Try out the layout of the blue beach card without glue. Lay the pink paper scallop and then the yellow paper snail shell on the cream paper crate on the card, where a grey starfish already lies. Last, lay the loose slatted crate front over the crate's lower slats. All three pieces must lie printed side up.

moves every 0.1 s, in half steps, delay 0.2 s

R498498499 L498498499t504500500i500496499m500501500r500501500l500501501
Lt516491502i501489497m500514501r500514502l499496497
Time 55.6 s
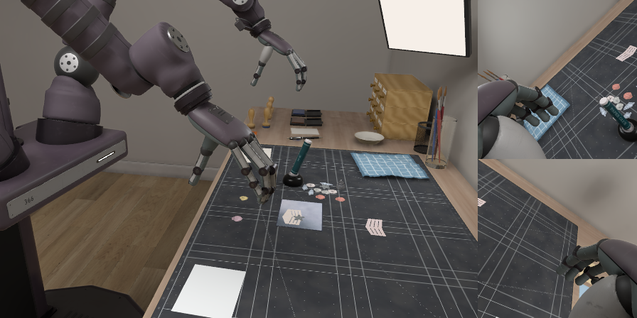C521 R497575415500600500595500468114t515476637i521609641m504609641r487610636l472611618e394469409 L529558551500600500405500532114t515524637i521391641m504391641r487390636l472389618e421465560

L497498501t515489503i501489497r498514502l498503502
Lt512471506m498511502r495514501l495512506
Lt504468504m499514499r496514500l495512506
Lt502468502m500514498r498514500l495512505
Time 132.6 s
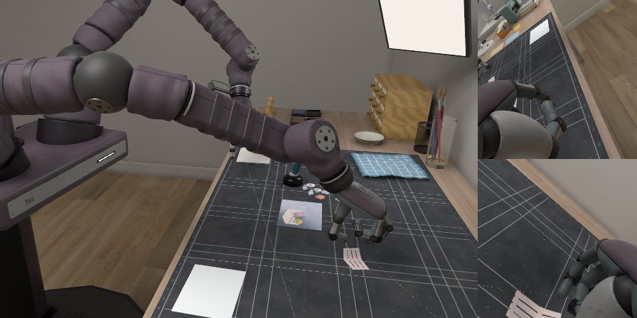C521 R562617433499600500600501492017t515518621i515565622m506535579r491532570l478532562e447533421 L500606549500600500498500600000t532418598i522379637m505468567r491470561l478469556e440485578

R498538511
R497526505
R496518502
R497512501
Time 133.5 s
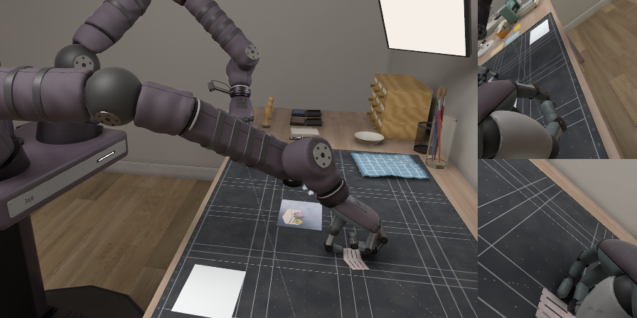C521 R562625437500600500600500491018t515518621i516566622m506535580r491532570l478532562e448539424 L500606549500600500498500600000t532419597i522379637m505468567r491470561l478469556e440485578

Ri499500500
Rt500506500i500495501
Rt500505501i500496501
Ri500496501 Lt500500499
Rt500499500i500500499
Rm500500499r500500499l500500499
Ri500500499 Lt500500499
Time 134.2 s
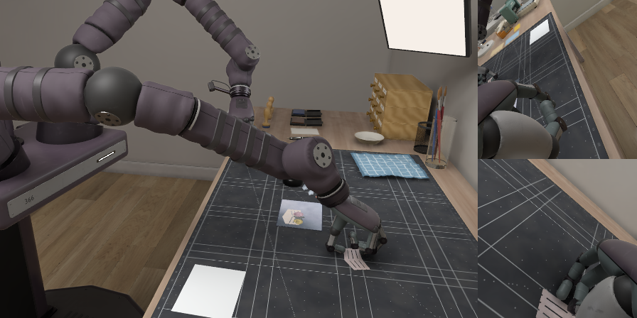C521 R562625437500600500600500491014t515520622i515564623m506535580r491532570l478532562e448539424 L500606549500600500498500600000t532419595i522379637m505468567r491470561l478469556e440485578

Rt500499500i500499500m500500498r500500498
Rl500500499
hold
hold
Lt500500502
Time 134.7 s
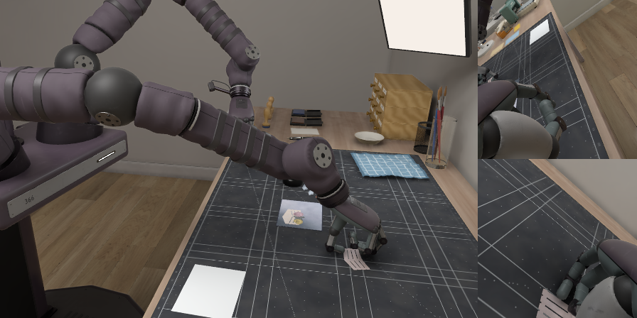C521 R562625437500600500600500491015t515520621i516563622m506535578r491532568l478532561e448539424 L500606549500600500498500600000t532418594i522379637m505468567r491470561l478469556e440485578

Lt501500503
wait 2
Lt500499501
hold
R497498498
hold
R496496499
R496494499
R496492499
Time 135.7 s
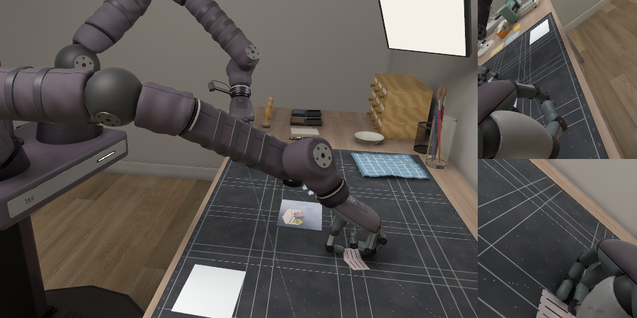C521 R562625437499600500600501491015t515519621i516563622m506535578r491532568l478532561e448539424 L500606549500600500498500600000t533418598i522379637m505468567r491470561l478469556e440485578

R497486498
R498482499t500501500
R498478499t501505500i501496501m500500502r500500502l500500502
R497482501
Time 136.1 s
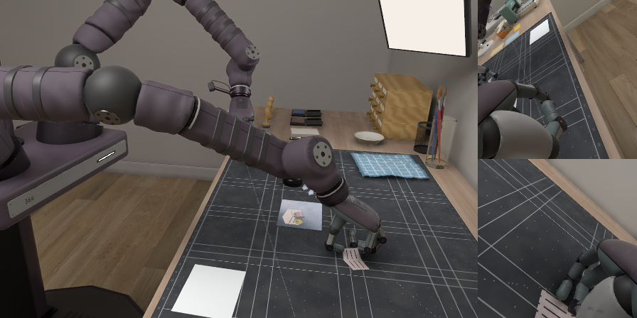C521 R562624436499600500600501491015t515519622i516563622m506535578r491532568l478532561e448537423 L500606549500600500498500600000t533418598i522379637m505468567r491470561l478469556e440485578

Rt501504500i501495500m500500502
Rt500502500i500495500
Rt500502500i500495500
Rt500502500i500495500
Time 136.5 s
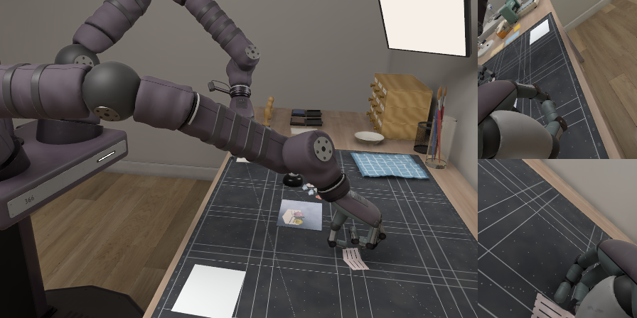C521 R562622437499600500600501491007t516524622i517558623m506535579r491532570l478532563e448536423 L500606549500600500498500600000t533418598i522379637m505468567r491470561l478469556e440485578

Rt500503500i500495500
Rt501504500i501494500
Ri501494500
Rt501504500i501494499 Lt500501499
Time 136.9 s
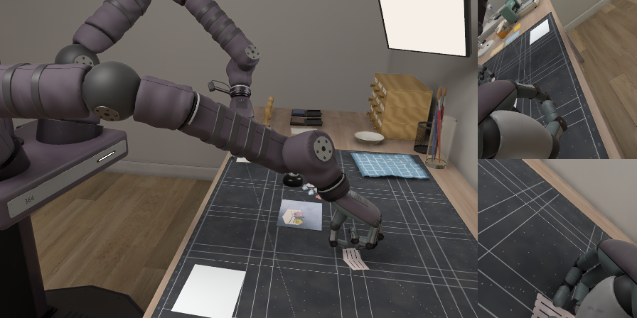C521 R562622437499600500600501491001t516528622i517553624m507535579r491532570l478532563e448536423 L500606549500600500498500600000t533418598i522379637m505468567r491470561l478469556e440485578

Rt500503500i500495499
Rt500503500
Rt500503500
Rt500504500i500499500
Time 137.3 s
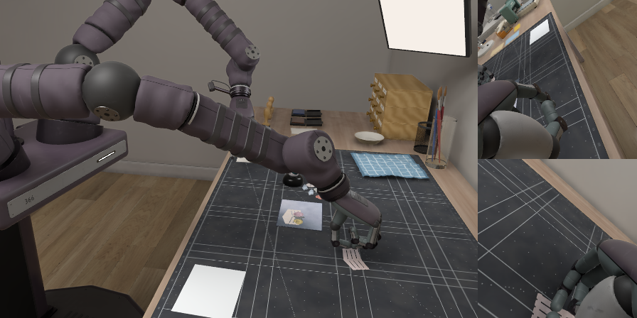C521 R562622437499600500600501491000t517532622i518547623m507535579r491532570l478532563e448536423 L500606549500600500498500600000t533419597i522379637m505468567r491470561l478469556e440485578

Rt500504500 Lt500500499
Rt500504500
Rt500500499
Ri501498499m499500499r500500499l500500499 Lt500500499
hold
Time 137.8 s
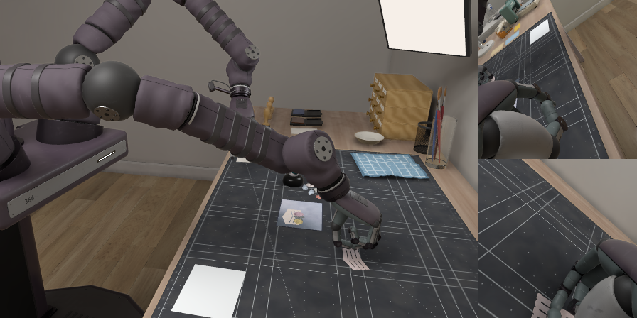C521 R562622437499600500600501491000t517535622i517547624m507535579r491532570l478532563e448536423 L500606549500600500498500600000t532419596i522379637m505468567r491470561l478469556e440485578

R497496498
R496484488t500498500i500503499 Lt500500499
R495468472t499491502i499512500m500500501
R493448457t498484501i497519500m501500501r500500501l500500501
R494436445i498517500
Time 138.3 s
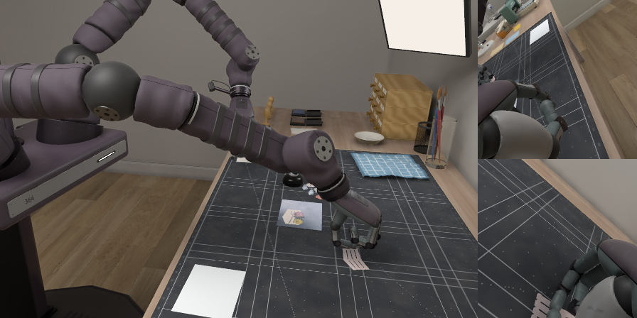C521 R562621436499600500600501491000t517533622i518548623m506535578r491532569l478532562e448535422 L500606549500600500498500600000t532419595i522379637m505468567r491470561l478469556e440485578

R493438442t499490500i498511500 Lt500500499
R491450446t500496499m500500501 Lt499500500
R492468458498500499500 Lt500500502
Lt500500503
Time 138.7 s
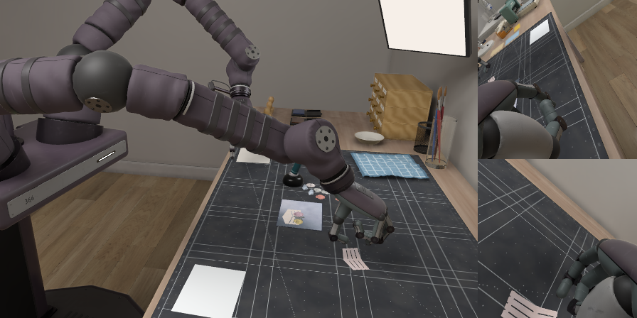C521 R562612428500600500600500491019t515517623i516567623m507535579r491532570l478532563e446530417 L500606549500600500498500600000t532419594i522379637m505468567r491470561l478469556e440485578

R497492491
Lt500499502
hold
hold
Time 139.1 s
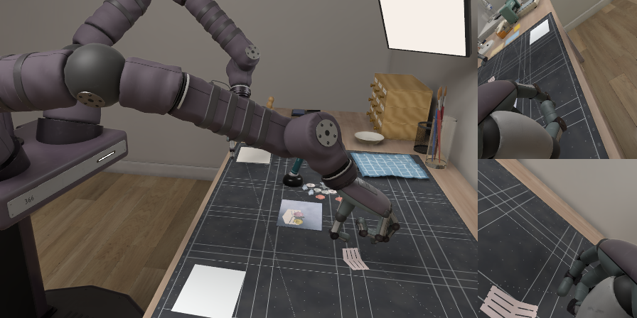C521 R561610424500600500600500491021t515516622i515568623m507535580r491532570l478532563e445528415 L500606549500600500498500600000t532419597i522379637m505468567r491470561l478469556e440485579

R497506512t500502500i500498500
R498514528500498500500i500497499m500500499l500500499
R498524545t499500500i500499500m500501500l500499500
R500532553500496500500t500502500i500498499m500500499r500500499l500500499
R501542552500494500500t500499500i499500500m500500501r500500501l500500501
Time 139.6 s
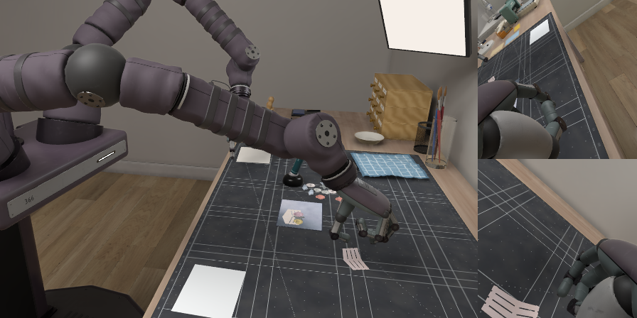C521 R561611426500600500600500492018t515517622i515566623m507535580r491532570l478532562e446529417 L500606549500600500498500600000t532418598i522379637m505468567r491470561l478469556e440485578

R500550546t500501499i500497499m500500499r500500499l500500499
R500552536501496498500t500499500i500501500m500500501r500500501l500500501
R499550523501496498500t500501500
R498538511 Lt500500499
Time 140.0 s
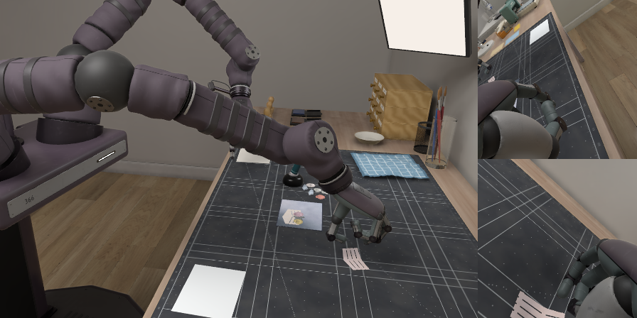C521 R562618434500600500600500494017t515518621i515565622m507535580r491532570l478532562e447533422 L500606549500600500498500600000t532418598i522379637m505468567r491470561l478469556e440485578

R497528505
R497516501m500500499
R497512501t500499500
hold
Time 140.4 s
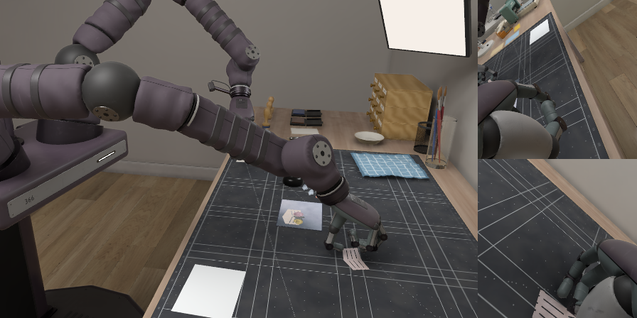C521 R562624436500600500600500496017t515518622i515566622m507535580r491532570l478532563e448537423 L500606549500600500498500600000t532418597i522379637m505468567r491470561l478469556e440485578

hold
hold
Rt501505500i501496500
hold
Ri500496500 Lt500501499
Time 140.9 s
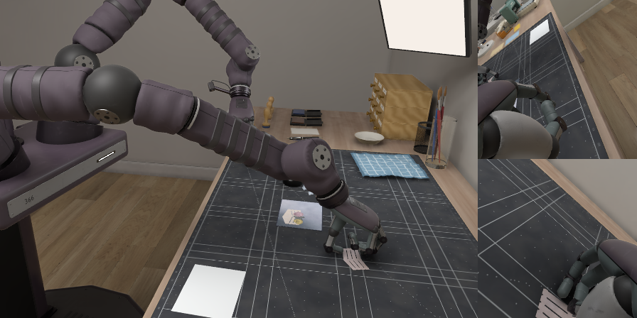C521 R562625437500600500600500496018t515518621i515566622m507535580r491532570l478532563e448538423 L500606549500600500498500600000t532418597i522379637m505468567r491470561l478469556e440485578

Rt500499500i499500500l500500499
Rm500500499r500500499
Rr500500498l500500498
Ri500500501m500500498 Lt500500499
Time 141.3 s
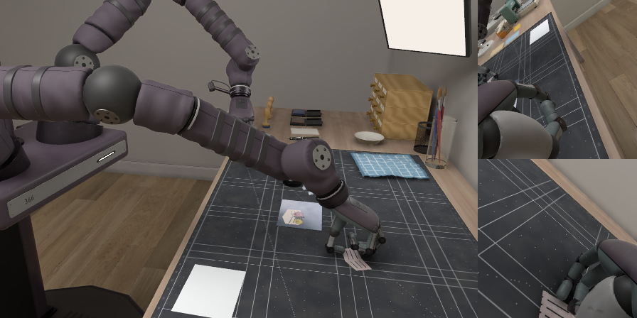C521 R562625437500600500600500496013t516521621i516563622m507535580r491532570l478532563e448538423 L500606549500600500498500600000t532419596i522379637m505468567r491470561l478469556e440485578

Rt500500501
Rr500500499
Lt500500499
Ri500499500
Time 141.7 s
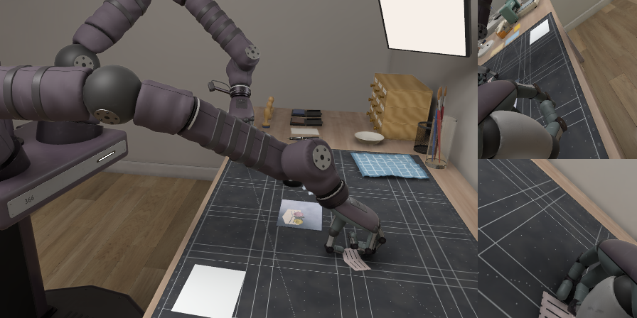C521 R562625437500600500600500496014t515520621i516563622m507535578r491532569l478532561e448538423 L500606549500600500498500600000t532419595i522379637m505468567r491470561l478469556e440485578

hold
Lt500500499
Rt500501500
Lt500500502
Lt500499503
